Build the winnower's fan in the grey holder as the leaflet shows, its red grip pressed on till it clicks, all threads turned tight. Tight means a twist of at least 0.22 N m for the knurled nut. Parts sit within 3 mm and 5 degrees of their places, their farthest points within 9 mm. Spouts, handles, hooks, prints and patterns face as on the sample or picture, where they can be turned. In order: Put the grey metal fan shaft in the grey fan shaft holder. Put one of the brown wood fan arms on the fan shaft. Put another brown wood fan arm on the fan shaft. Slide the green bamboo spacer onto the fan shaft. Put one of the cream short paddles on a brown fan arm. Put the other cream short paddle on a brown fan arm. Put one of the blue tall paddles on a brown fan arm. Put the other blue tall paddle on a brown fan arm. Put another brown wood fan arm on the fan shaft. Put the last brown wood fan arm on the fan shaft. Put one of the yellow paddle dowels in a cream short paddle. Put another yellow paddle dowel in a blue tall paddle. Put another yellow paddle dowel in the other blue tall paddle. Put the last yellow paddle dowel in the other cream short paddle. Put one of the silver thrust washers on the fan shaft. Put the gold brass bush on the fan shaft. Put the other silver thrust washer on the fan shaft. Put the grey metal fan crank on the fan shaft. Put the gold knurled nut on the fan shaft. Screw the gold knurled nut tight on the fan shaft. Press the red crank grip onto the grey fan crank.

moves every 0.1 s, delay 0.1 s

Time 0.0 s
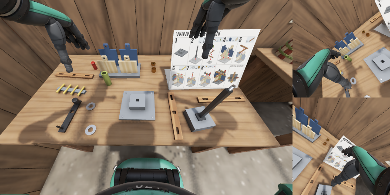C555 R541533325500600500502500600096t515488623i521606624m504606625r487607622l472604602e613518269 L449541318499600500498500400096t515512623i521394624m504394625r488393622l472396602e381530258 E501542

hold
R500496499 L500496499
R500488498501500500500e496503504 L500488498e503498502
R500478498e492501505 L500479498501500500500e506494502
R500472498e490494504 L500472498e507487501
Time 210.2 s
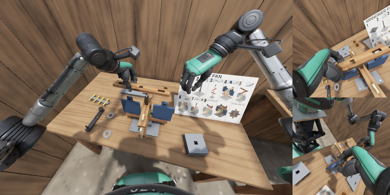C547 R546562322500600500404500472011t515534624i524560625m507560625r490540566l479539560e609558276 L487570335518598496480500402030t514475624i524430625m507430624r490457556l478458551e410568276 E497541

L511508498
L504508499
L500505500
L499502500
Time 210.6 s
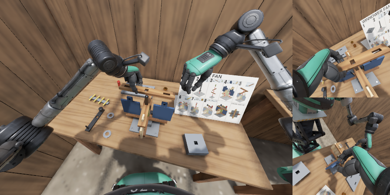C547 R546562322500600500404500472011t515534624i524560625m507560625r490540566l479539560e609558276 L491574335519598496479500402030t514475624i524430625m507430624r490457556l478458551e413570277 E497541

hold
hold
hold
L500500499500499499500
L500501500499498498500
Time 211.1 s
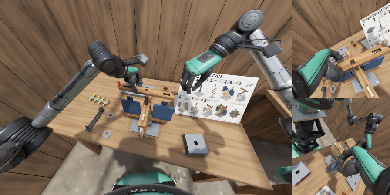C547 R546562322500600500404500472011t515534624i524560625m507560625r490540566l479539560e609558276 L491574335519598496479500402030t514475624i524430625m507430624r490457556l478458551e413570277 E497541

L500501500499498498500
L501501500499498498500
hold
hold
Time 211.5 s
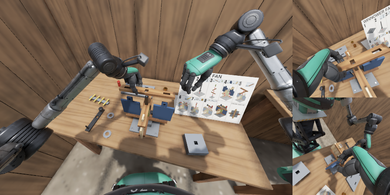C547 R546562322500600500404500472011t515534624i524560625m507560625r490540566l479539560e609558276 L491575335522598496482499402030t514475624i524430625m507430624r490457556l478458551e413571276 E497541

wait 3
L499504500500500499500
L499509500
L500514500
L500516500
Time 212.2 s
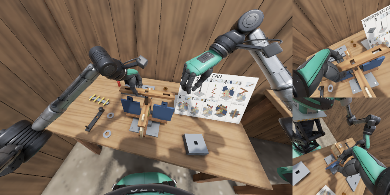C547 R546562322500600500404500472011t515534624i524560625m507560625r490540566l479539560e609558276 L491577335523597496482500402030t514475624i524430625m507430624r490457556l478458551e412572275 E497541

L500517500
L500517500
L500515500
L500513500
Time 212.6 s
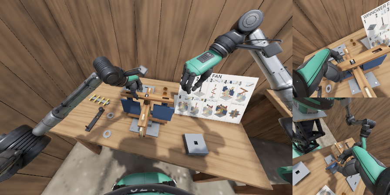C547 R546562322500600500404500472011t515534624i524560625m507560625r490540566l479539560e609558276 L491585335523597495482499402030t514475624i524430625m507430624r490457556l478458551e412575272 E497541

L500510500t506467487
L500510500
L500511500
L500513500t506465486i497520493
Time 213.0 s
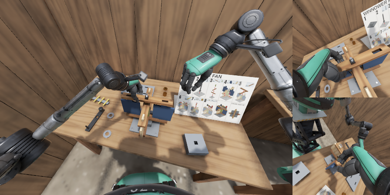C547 R546562322500600500404500472011t515534624i524560625m507560625r490540566l479539560e609558276 L491589335523597496482500402030t515475624i524430625m507430624r490457556l478458551e411577270 E497541

L500514500
L500512500t506464485m499516494
L500510500
L500509500t506463484i498521493m499517494
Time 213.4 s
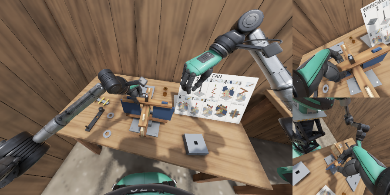C547 R546562322500600500404500472011t515534624i524560625m507560625r490540566l479539560e609558276 L491594335523597496482500402030t515475624i523430625m507430624r490457556l478458551e411578268 E497541

L500509500
L500511500
L500514500
L500516500t504461482i498519494
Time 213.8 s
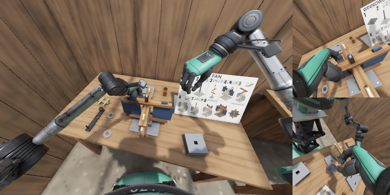C546 R546562322500600500404500472011t515534624i524560625m507560625r490540566l479539560e609558276 L491595335523597497482501402030t516475624i523431625m507430624r490457556l478458551e410579268 E497541

L500517500
L500514500
Lt505460482m499518493
L501513500t505459481i497520494
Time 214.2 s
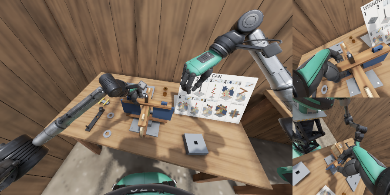C546 R546562322500600500404500472011t515534624i524560625m507560625r490540566l479539560e609558277 L491597335523597497482501402030t515475623i524431624m507430624r490457556l478458551e410580267 E497541

hold
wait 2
L500513500
L500514500
L500515500
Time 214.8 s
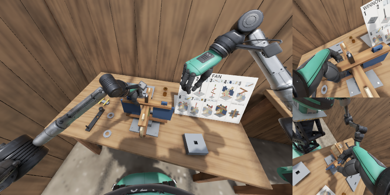C546 R546562322500600500404500472011t515534624i524560625m507560625r490540566l479539560e609558277 L491597335523597497482501402030t515475623i523431624m507430623r490457556l478458551e410580267 E497541

L500515500
hold
hold
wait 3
L501509499t502477493i499511497m499509497
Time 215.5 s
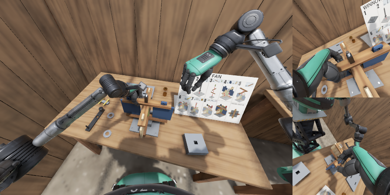C546 R546562322500600500404500472011t515534624i524560625m507560625r490540566l479539560e609558277 L491598335523597497482501402030t515475623i522431624m507430623r490457556l478458550e410580267 E497541

L501504499t500501500i500501500m500501500
L501500500i500499500m500499500
L500496500t500501500i500499500m500499500
L500493499500500502500t500501500i500498500m500498500
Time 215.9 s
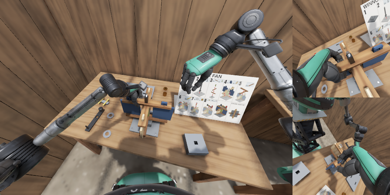C547 R546562322500600500404500472011t515534624i524560625m507560625r490540566l479539560e609558276 L491597334522597495482500402034t515478624i523430625m507429623r490457556l478458550e410579267 E497541

L501491499501500504500t500501500i500497500m500498500
L502487500502500507500t500506500i500495500m500495501r500502503l500501503
L503485500502500510500t500505500m500495501r500503504
L503483500502500512500t500503500i501498500m500497501r500502507l501502506
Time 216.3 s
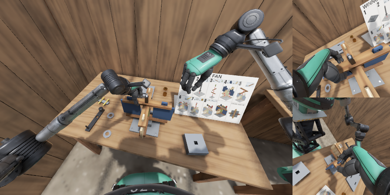C547 R546562322500600500404500472011t515534624i524560625m507560625r490540566l479539560e609558276 L491593335516599497482500402042t515482624i523425625m507425624r490458558l478459552e412578270 E497541

L503483499502500511500t500500501i501500501m499500501l501501503
L502486499502500509500r500501503
L502491499501500506500r500500502l500500502
Lr500500502
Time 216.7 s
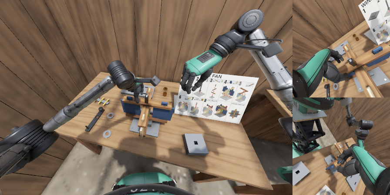C547 R546562322500600500404500472011t515534624i524560625m507560625r490540566l479539560e609558276 L492587335501600500482500402044t515483625i524424626m506424625r490460563l479460556e416574276 E497541

L500499500r500500502
Ll500500502
Li500499500r500500501
Lt500497500i500504500m500503500
L504500499t500491500i500509500m500508500
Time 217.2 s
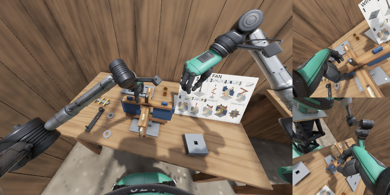C547 R546562322500600500404500472011t515534624i524560625m507560625r490540566l479539560e609558276 L492587335500600500482500402044t515483625i524424626m506424625r490460566l478460559e417573278 E497541

L510500498t500488500i500513500m500512500
L519500496t500488500i500512500m500512500
L526500494t500495500i500507500m500505500e518498509
L531500493t500496500m500504500
